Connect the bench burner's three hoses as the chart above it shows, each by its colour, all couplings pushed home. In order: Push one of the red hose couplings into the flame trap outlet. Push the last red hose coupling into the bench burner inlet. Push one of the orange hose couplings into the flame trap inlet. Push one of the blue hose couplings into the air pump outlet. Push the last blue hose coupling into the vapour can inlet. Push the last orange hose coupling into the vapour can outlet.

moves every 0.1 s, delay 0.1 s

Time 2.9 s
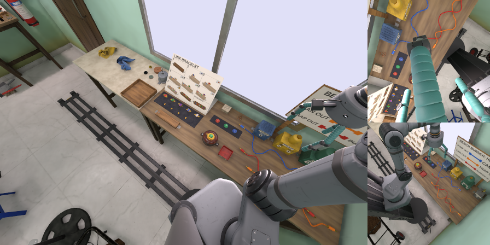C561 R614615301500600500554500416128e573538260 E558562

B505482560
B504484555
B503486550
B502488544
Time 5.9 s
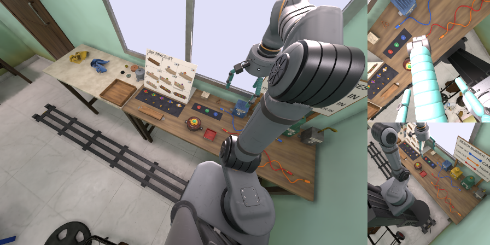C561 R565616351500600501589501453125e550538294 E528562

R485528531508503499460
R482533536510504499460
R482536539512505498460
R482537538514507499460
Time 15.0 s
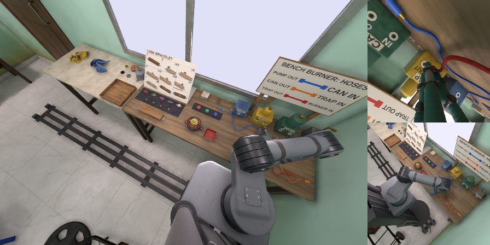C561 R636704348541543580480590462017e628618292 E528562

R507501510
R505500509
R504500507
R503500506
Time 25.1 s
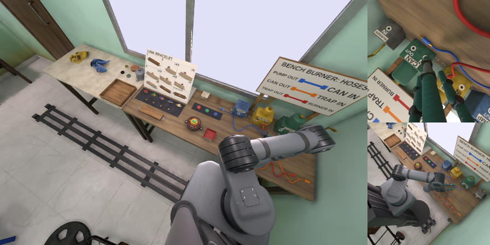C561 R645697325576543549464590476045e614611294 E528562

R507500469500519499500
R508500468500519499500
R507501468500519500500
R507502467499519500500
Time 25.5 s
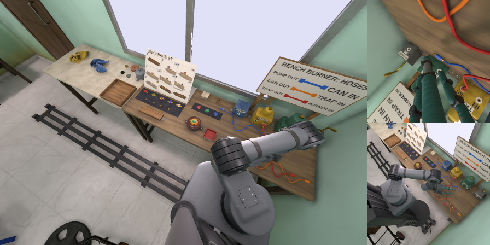C561 R648697312586543527459590487045e607610298 E528562

R506503467499519499500
R505504468500519499500
R504506469500519499500
R503507469500519500500
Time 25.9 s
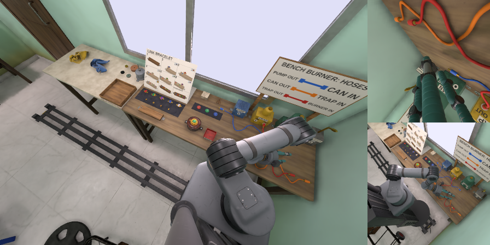C561 R651698298591542503458591498045e602611302 E528562

R503509469500519500500
R503510469500518500500
R502509472500517500500
R501507479500513500500
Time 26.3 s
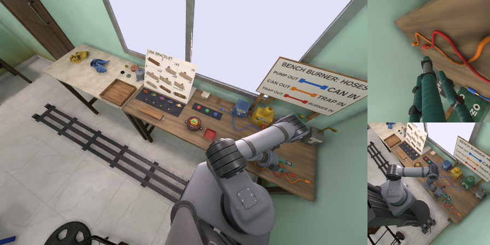C561 R652702284588542479459591510045e601614306 E528562

R500505487500508500500
Re504503503
hold
R501500500
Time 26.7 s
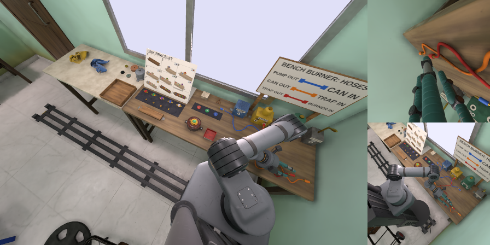C561 R652704281587542473460591513045e602615307 E528562

hold
hold
R500500500500499502500
R500499499500497504500
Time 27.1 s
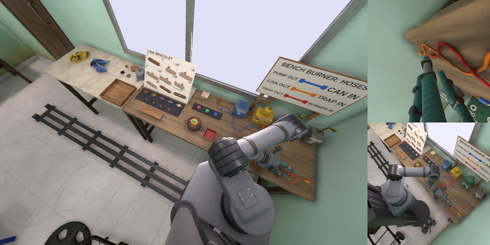C561 R652704281586543474459590513045e602615307 E528562

R500498498500494506500
R500497497500492509500
R500497497500490511500
R500497497501488512500
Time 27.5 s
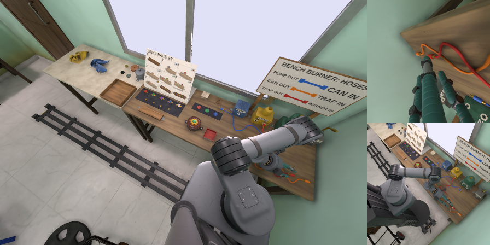C561 R652702280583554483447584507045e610607298 E528562

R499498496501488512500
R498499496501489512500
R498500497501489512500
R498501497501488513500e520477457
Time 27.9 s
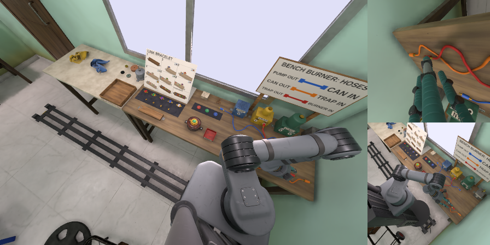C561 R651702278573568496432573497045e621598282 E528562

R498503496501487513500
R497504495501487513500
R497505496501489512500e506479470
R497505497501490511500e497480477
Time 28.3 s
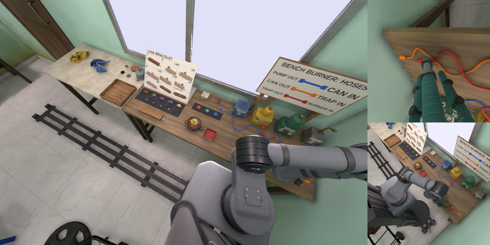C561 R650703277559580508421560485045e626589267 E528562

R496503498501492508500e499485483
R498502498501495505500e500491489
hold
hold
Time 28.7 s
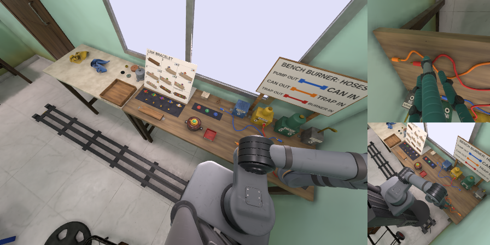C561 R649705276552585513418553479045e626585262 E528562

R499500500
hold
hold
R501499500500501499500
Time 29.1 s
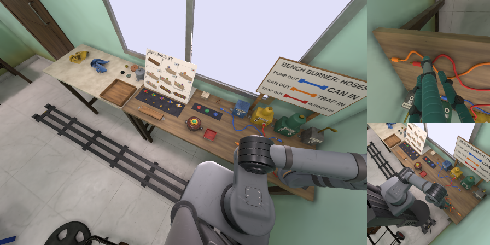C561 R649705276552585513418553479045e626585262 E528562

R501498501500503497500
R502496503499506494500
R503495504499509491500
R503495504499510489500e469510530
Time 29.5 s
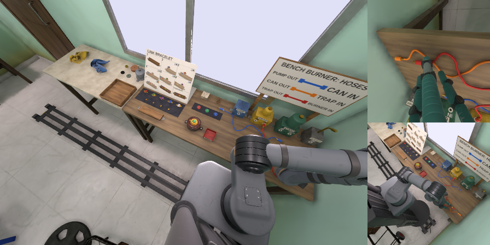C561 R650703277559580508421560486045e623587267 E528562

R503496504499511488500
R502496504499512487500
R503498504499512487500
R504501503499512488500
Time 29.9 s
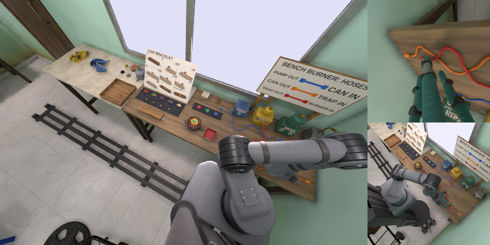C561 R651701278573568497432573498045e611594281 E528562

R502501503499512487500
R501502504499512487500
R500503504499512487500
R501503504499511488500
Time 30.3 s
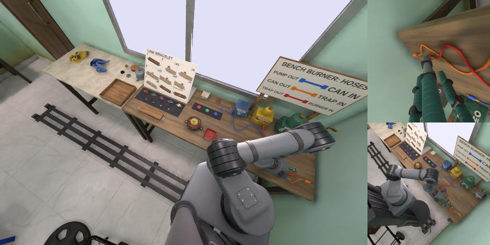C561 R652702279583553483447584508045e602605295 E528562

R500502503499510489500
R500501503499507492500
R499501502499505495500
hold
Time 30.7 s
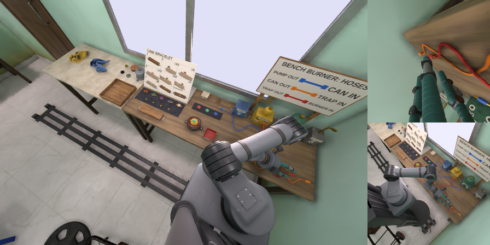C561 R652703280586543473459590512045e596613303 E528562

hold
hold
R506503499500500500487
R512506497
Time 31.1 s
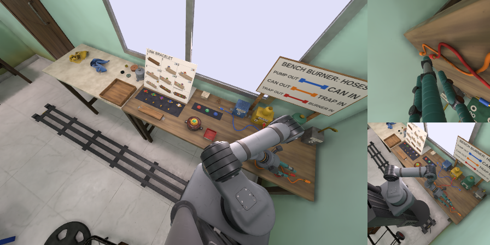C561 R653703280586542472460591512044e596614304 E528562

R519509495
R522512494500500500490
R518513495
R511513497
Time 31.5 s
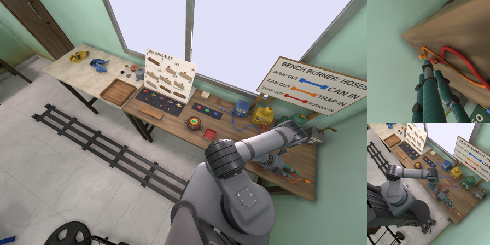C561 R661708278586542472460591512029e601618300 E528562

R505509499
R502506499
R501504500
R500502500501500500472
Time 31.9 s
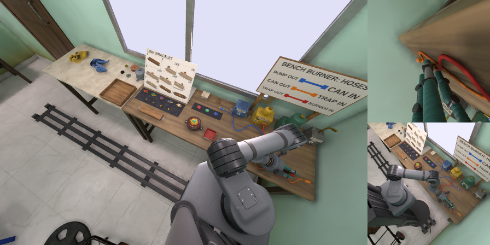C561 R663711278586542472460591512029e603622299 E528562

R500501500
hold
hold
R501500500
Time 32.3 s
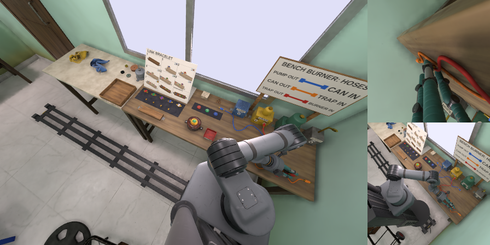C561 R663711278586542472460591513028e603622299 E528562

hold
hold
R500500500
hold
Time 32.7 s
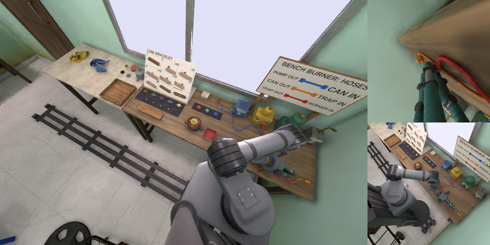C561 R663711278586542472460591513018e603622299 E528562

hold
hold
hold
hold
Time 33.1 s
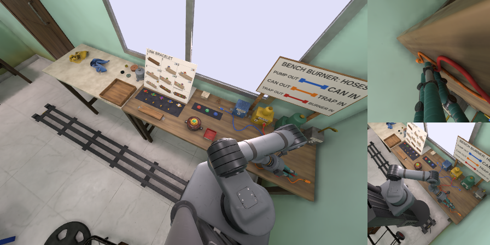C561 R663712278586542472460591513018e603622299 E528562

hold
R500496500
R501491501500499500500
R505485504499495500500
R510481507499492499500
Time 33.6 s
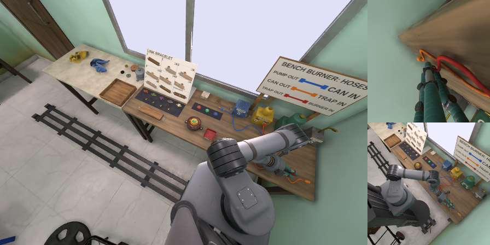C562 R664708279587542475459591511018e603618298 E528562

R516481511498488499500
R520482515498483499500
R521485517498481498500
R521489517498481498500
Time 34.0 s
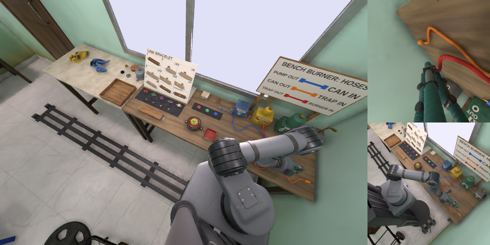C561 R672700285591540494460592499018e608612290 E528562

R520492517498481498500
R520494518498481498500
R520496518498480498500
R519498518498480499500
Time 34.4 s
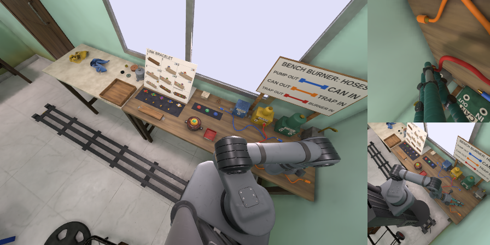C561 R680697292591537518465593485018e615611279 E528562

R519500517498480499500
R519500517498481499500
R517501517498481499500
R517503517498480499500
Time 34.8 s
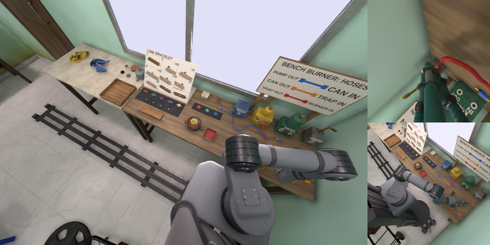C561 R688697300584536541473592473018e623612270 E528562

R516505516498480499500
R516507515497481499500
R515507515497481499500
R515508515498481499500
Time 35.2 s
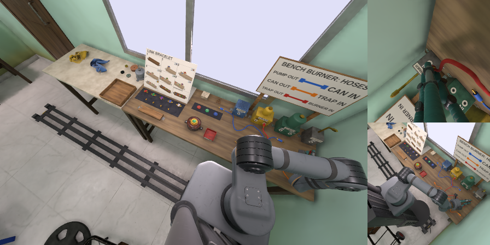C561 R695700307569537562484592464018e631615264 E528562

R514509514498483499500
R513510512498484499500
R510508509498488499500
R506505505498492499500
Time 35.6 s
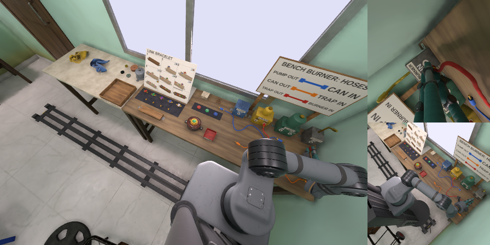C561 R701703312554537576495591459018e639621261 E528562

R502502503
hold
hold
hold
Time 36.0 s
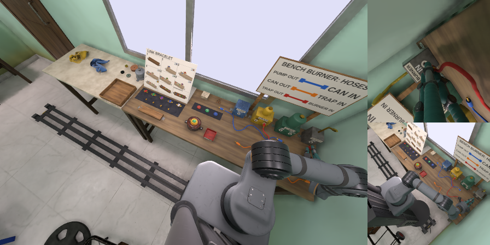C561 R701704313552538577497591458018e640622261 E528562

hold
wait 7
R502500502
R504500505
R506500508
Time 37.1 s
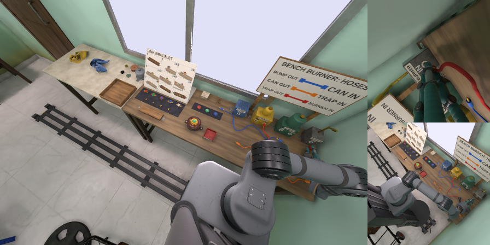C561 R702704314552538577497591458018e641622262 E528562

R507499510
R506499509
R504500507
R503500506
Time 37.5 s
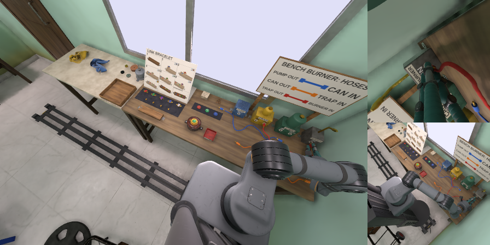C561 R704704318552538577497591458018e641623264 E528562

R503500506
R503500505
R503500505500499500500
R503500505
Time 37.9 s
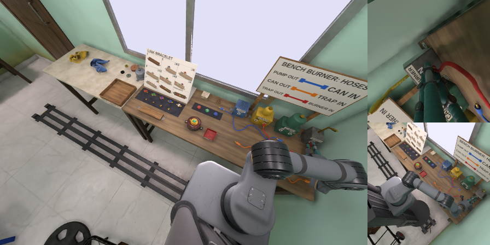C561 R705704319552538577496590458018e642623266 E528562

hold
hold
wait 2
R503500505
R504499509
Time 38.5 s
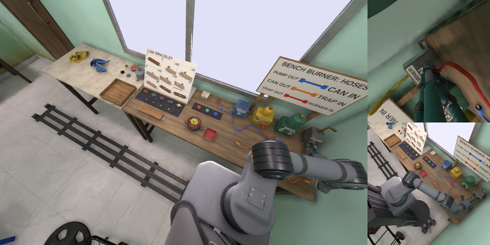C561 R706704320551538577496590458018e642623266 E528562

R505499511
R506499513
R507499513501500499500
hold
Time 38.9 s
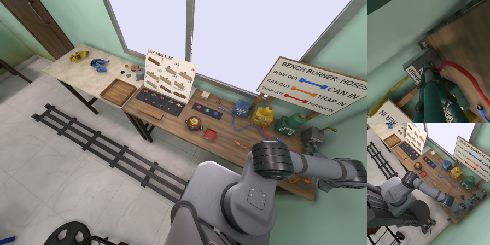C561 R707704322551539576495590457018e643622268 E528562

R503499506
R501499503
R500499500
R499499498
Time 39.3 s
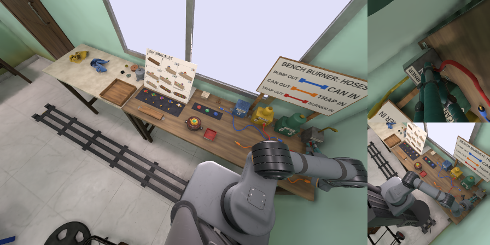C561 R706704321551539577496590457018e642623267 E528562

R498499498
hold
hold
hold
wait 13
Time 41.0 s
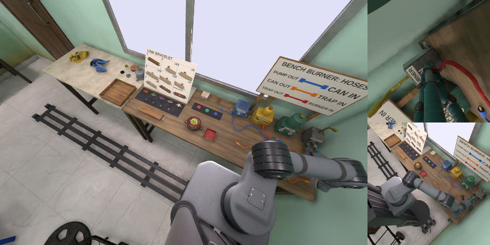C562 R706704321551538577496591458018e642623267 E528562

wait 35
R499499498500500500510
R499499499500500500505
R500500500500500500507
hold
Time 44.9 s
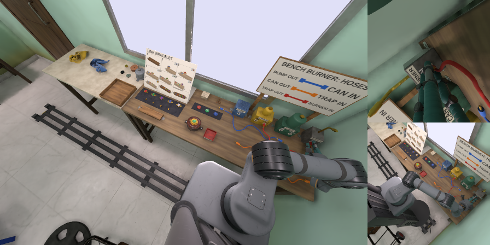C561 R706703321552538577496591458023e642623267 E528562

R500500501
R499497498
R496493495500499500518
R489489492500497500500
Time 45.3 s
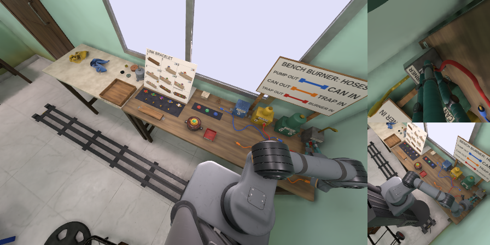C561 R706703320551538577496591458027e642621266 E528562

R482487491500495501500
R471490495500490502500
R460493499500485502500
R455495501499483503500
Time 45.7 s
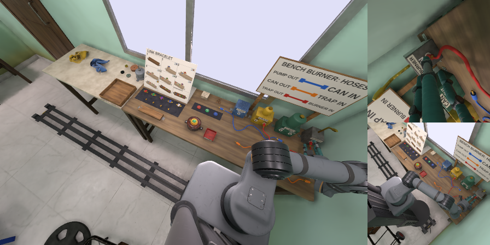C561 R696698318542539582500590457044e642615260 E528562

R453495503499482503500e501491490
R451496503499481503500e500493493
R449497503499480503500e502493495
R449499502499480503500e503495496
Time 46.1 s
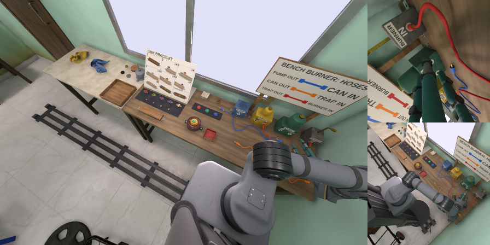C561 R675697319518542589508590456044e642611257 E528562

R449499501499479503500
R449499500499479504500
R449500500499480504500
R449501500499480503500e500500507
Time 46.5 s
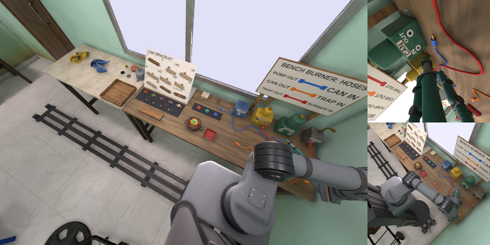C561 R653697319490543590516590459044e643609257 E528562

R449502499499480503500e497503509
R450504499499480503500e499504511
R451506498499481503500
R451508498498481503500
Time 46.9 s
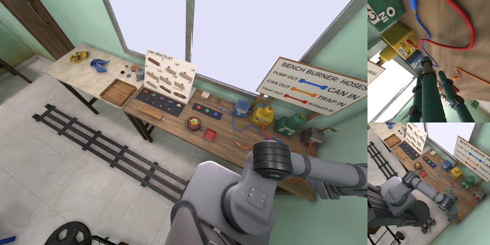C561 R632698318464543583524590463045e643610261 E528562

R451509497498480503500
R453509497499480503500
R457509497499483503500
R468508497499487502500
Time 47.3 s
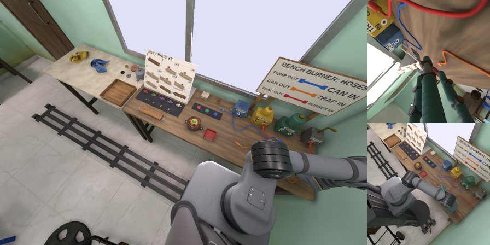C561 R611701317440542568530591470044e642613268 E528562

R480505498499491501500
R491502499
R497501500
hold
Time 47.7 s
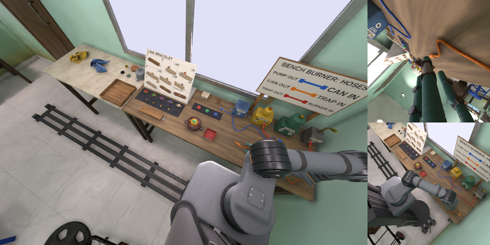C562 R603703316433542561531591472044e642614271 E528562

hold
R496503504500499500487e495503505
R491506509
R485510513
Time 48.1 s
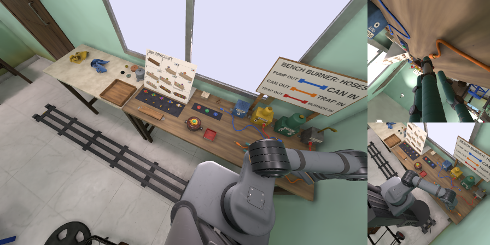C561 R601705318432542560531591472037e640616273 E528562

R484513515500500500491
R487514512
R492513508
R496510504
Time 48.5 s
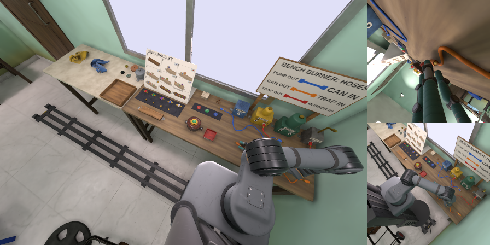C562 R595711323432542560531591472028e639621278 E528562

R498507501
R500504500
R500502500499500500472
hold
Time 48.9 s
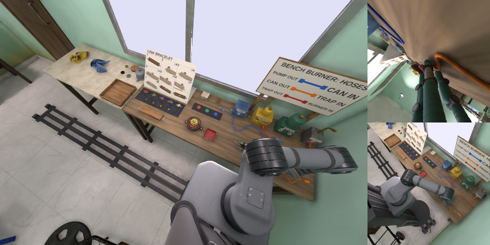C561 R595713323432542560531591472027e638623278 E528562

hold
R499500501
hold
R500500500
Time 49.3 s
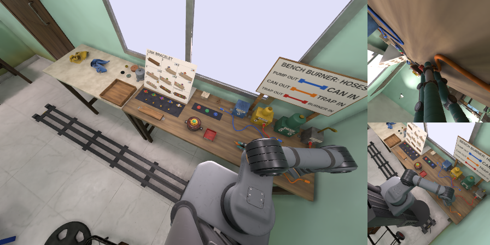C561 R595713324432542560531591472018e638623279 E528562

hold
hold
hold
hold
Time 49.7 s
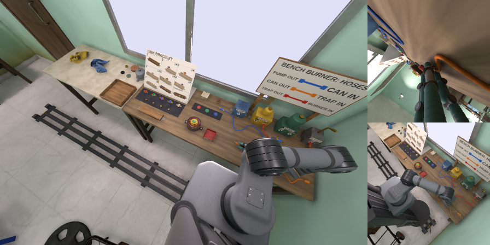C561 R595713324432542560531591472018e638623279 E528562

hold
R500496500
R500491501500501500500
R503485504500504500500
R505481508500508500500
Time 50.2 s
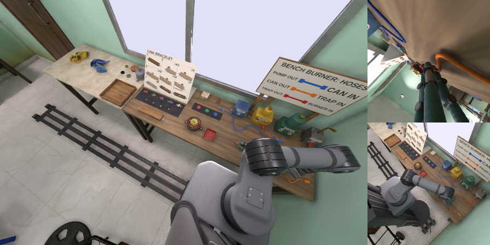C561 R595709324434543562531590470018e638619278 E528562

R508480512501512500500
R510481515501515500500
R512484516501517501500
R513488516500518501500
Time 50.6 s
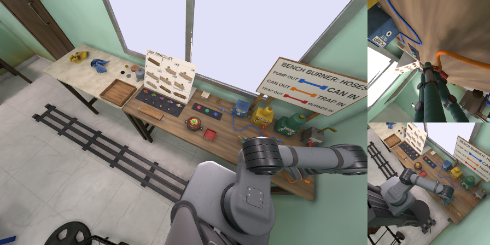C561 R599701331449543575524590465018e636611275 E528562

R514491516500518500500e483493494
R513493516500518500500
R512495515501518500500
R513498514501518500500
